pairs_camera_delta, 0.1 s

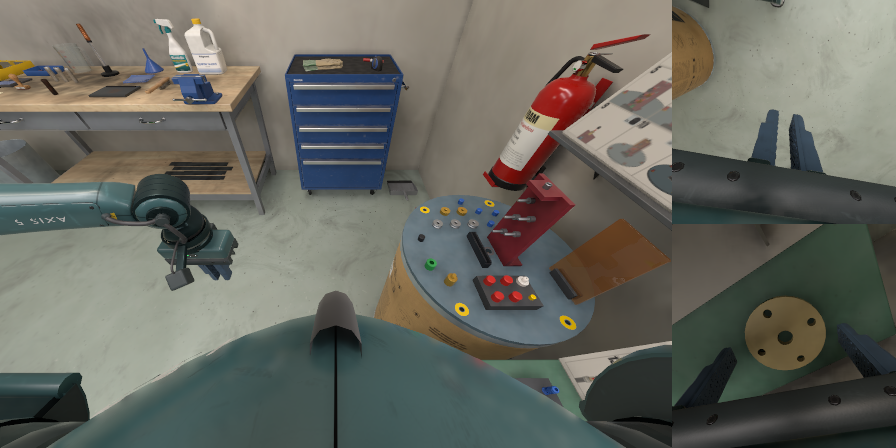R 772 375 407, 0 65 76, 30 -73 62, 110. L -244 105 475, 0 66 75, -100 1 0, 14. Base. Head 0 49. Camera 587, 0 -66 -75

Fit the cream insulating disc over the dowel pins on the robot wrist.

R: position x=+0 y=+7 z=+11 rotation rx=+0.0 ry=+0.1 rz=-0.1 | L: position x=+0 y=+0 z=+0 | head pan=-0.1 tilt=-0.1
